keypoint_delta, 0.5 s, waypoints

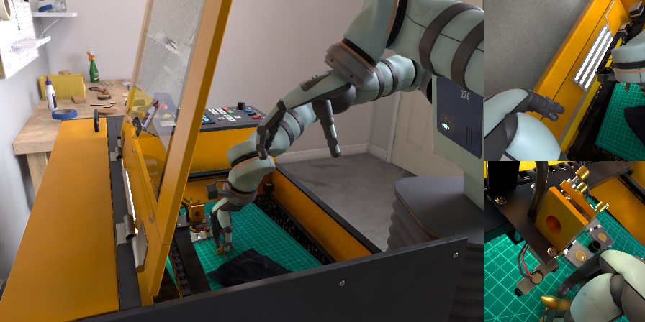R -38 441 663, 0 94 -33, -46 29 84, 10, tips 13 24 104, 13 56 105, 6 36 62. L 80 177 501, 0 100 0, 100 0 -4, 81, tips 13 10 103, 18 -89 104, 3 -90 105. Camera 459, 0 36 93, 100 0 0

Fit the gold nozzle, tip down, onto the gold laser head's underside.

R500503500495503507504497491t500506500i500492500m500500499 L500500500499500499499500499
